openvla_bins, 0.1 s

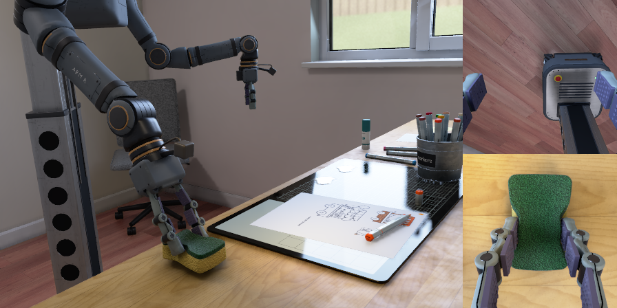R -74 140 743, 43 90 -11, -65 22 -73, 43. L 72 -176 1664, 5 97 25, 9 24 -97, 106. Camera 1109, -6 -97 -24

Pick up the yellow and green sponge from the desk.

136 118 138 128 126 127 102 128 128 128 128 128 128 255
